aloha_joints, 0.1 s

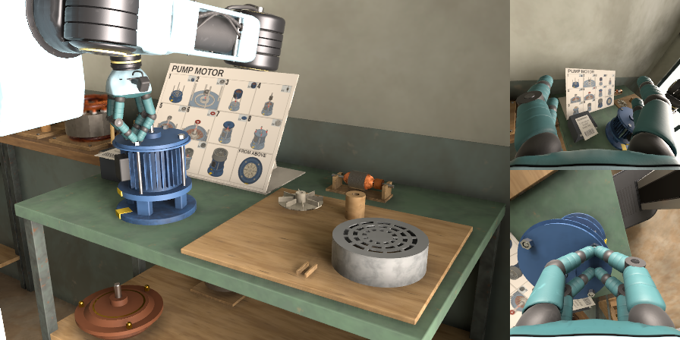R joints 78 18 -85 112 -101 96 117, 342 11 187, 0 -1 -100, -92 39 -1, 0, tips 18 -7 130, 19 6 130, -19 6 132, -19 -6 131. L joints -1 22 55 127 -81 85 -108, 411 367 404, 80 -60 -7, -55 -77 31, 112, tips 19 66 131, 19 -66 131, -19 -66 131, -19 66 131. Torso joints 772. Base. Camera -441 -784 472, 80 51 -32, 54 -84 -1
[-0.018, 0.382, 0.960, 2.217, -1.422, 1.480, -1.885, 1.00, 0.019, 0.066, 0.131, 0.019, -0.066, 0.131, -0.019, -0.066, 0.131, -0.019, 0.066, 0.131, 1.355, 0.309, -1.490, 1.963, -1.758, 1.670, 2.040, 0.00, 0.018, -0.007, 0.130, 0.019, 0.006, 0.130, -0.019, 0.006, 0.132, -0.019, -0.006, 0.131, 0.772, 0.000, 0.000, 0.000]

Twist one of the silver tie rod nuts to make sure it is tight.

[-0.016, 0.385, 0.959, 2.216, -1.423, 1.480, -1.883, 1.00, 0.019, 0.066, 0.131, 0.019, -0.066, 0.131, -0.019, -0.066, 0.131, -0.019, 0.066, 0.131, 1.343, 0.318, -1.496, 1.961, -1.767, 1.657, 2.047, 0.00, 0.018, -0.001, 0.128, 0.019, -0.002, 0.126, -0.019, -0.005, 0.126, -0.019, 0.003, 0.126, 0.771, 0.000, 0.000, 0.000]
